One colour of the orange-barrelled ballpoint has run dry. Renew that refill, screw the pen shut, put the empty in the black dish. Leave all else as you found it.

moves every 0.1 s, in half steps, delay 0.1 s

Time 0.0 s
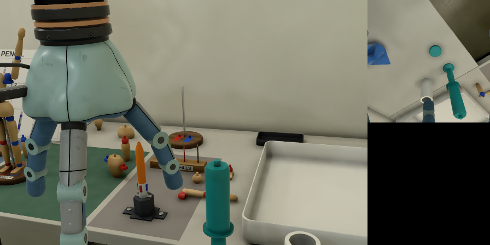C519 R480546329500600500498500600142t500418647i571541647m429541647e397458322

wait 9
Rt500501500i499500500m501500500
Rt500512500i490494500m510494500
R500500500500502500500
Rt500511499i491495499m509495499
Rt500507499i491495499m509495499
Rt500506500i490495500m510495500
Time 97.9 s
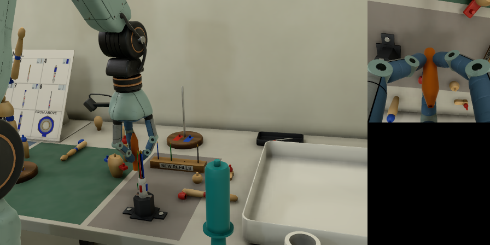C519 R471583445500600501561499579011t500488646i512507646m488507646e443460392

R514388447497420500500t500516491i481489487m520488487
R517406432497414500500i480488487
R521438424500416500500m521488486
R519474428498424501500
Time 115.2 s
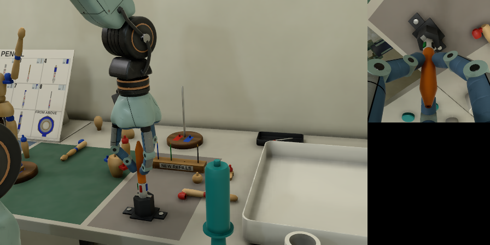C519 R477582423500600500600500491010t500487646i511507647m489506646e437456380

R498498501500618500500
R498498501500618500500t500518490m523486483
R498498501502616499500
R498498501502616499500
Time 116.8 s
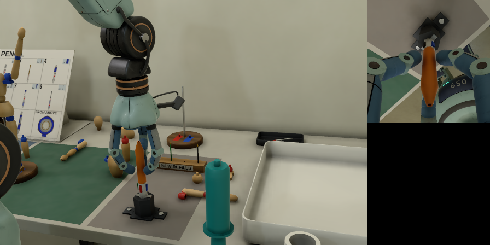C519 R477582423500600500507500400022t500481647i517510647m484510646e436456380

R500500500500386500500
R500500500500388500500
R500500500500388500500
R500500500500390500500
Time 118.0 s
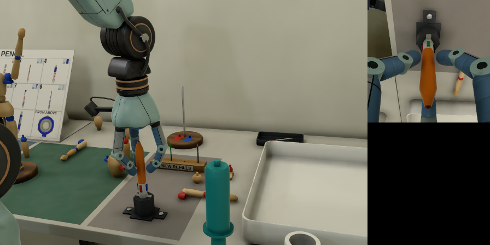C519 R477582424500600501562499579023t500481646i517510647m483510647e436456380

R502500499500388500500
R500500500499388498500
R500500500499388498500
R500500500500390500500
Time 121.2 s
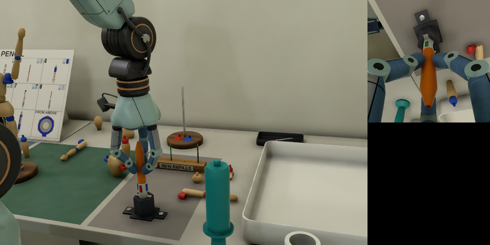C519 R477582423500600500595500530010t500487646i511507646m489506646e437456380

R498498501503604500500
R498498501501584502500
R498498501500562500500
R498498501500550500500
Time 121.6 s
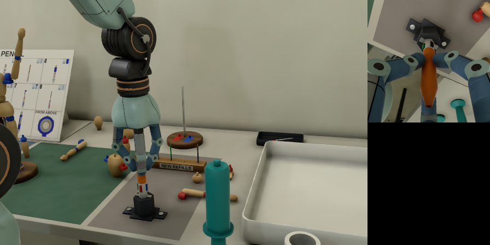C519 R477582423500600500591500458010t500487646i511507646m489507646e436456380

R498498501500546500500
R501498502500546500500
R501498502502546499500
R500498503502546499500m521484484
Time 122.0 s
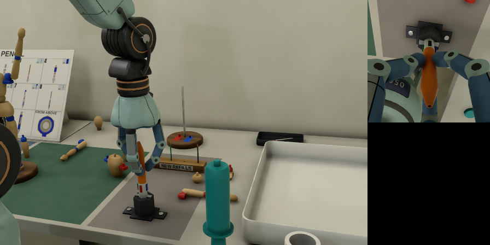C519 R477582423500600500574500433010t500487646i512506646m490508646e437456380

R500498503500544500500
R501498502500532500500
R500500500500496500500i475490484m520482484
hold
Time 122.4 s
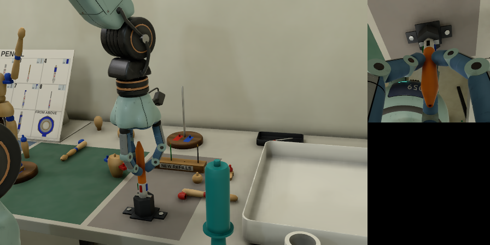C519 R477582423500600500555500416010t500487646i514505646m492509646e436456380

hold
Ri474491484m518482484
hold
Rt500514492i478491487m516484487
Rt500506497i490496495m507493495
R501500502500502500500t500499500i501500500m500501500
Rt500497500i502501500m498501500
Rt500496500i504502500m496502500
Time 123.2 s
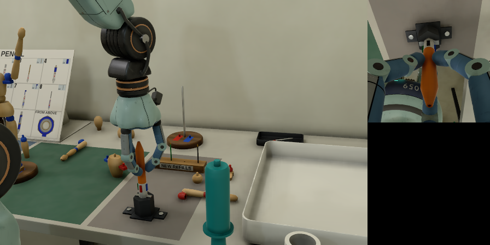C519 R477582423500600500559500420012t500486646i514506646m490509646e436456380

Rt500489500i509506500m488505500
Ri507506500m487505499
Rt500494500m491503500
R499498498m497500500
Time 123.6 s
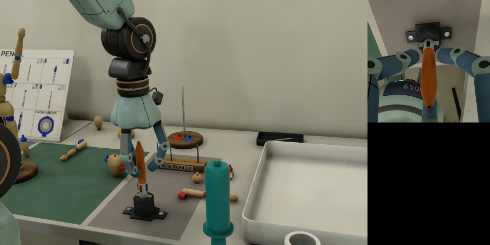C519 R477582423500600500559500419030t500476646i521510646m481513646e437456380

R499482498
R500462500t500495500i504503500m497501500
R500436500t500487500i511507500m490506500
R499414498m490506500
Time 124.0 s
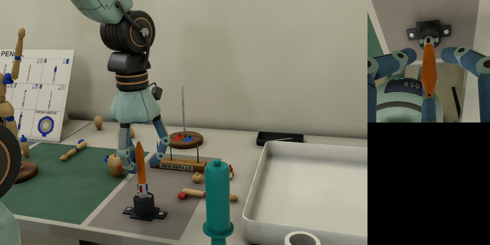C519 R477578423500600500559500419036t500474646i523513646m477513646e434455377

R500408500
R500416500i503502500
R501438502
R501462502
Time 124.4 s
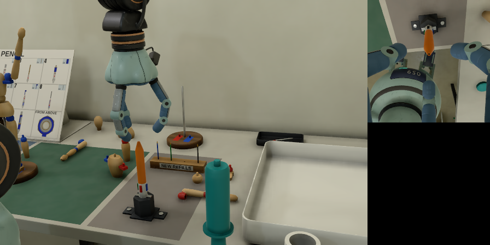C519 R477560423501600501559500419059t500462646i533519646m468519646e425455368

R500482500
hold
hold
hold
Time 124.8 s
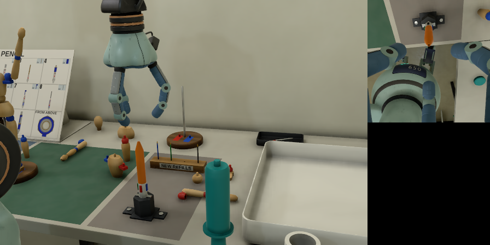C519 R477554423500600500559500419059t500462646i533519646m467519646e423455366

hold
hold
hold
hold
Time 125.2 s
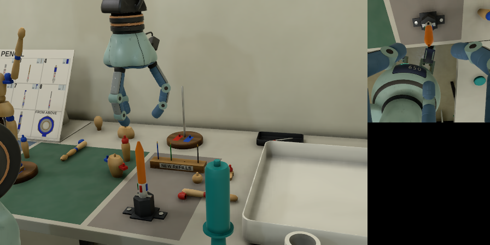C519 R477554423500600500559500419059t500462646i533519646m467519646e423455366

hold
hold
hold
hold
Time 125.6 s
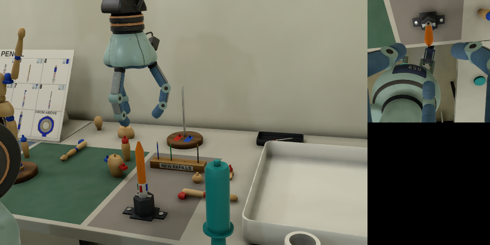C519 R477554423500600500559500419059t500462646i533519646m467519646e423455366

done
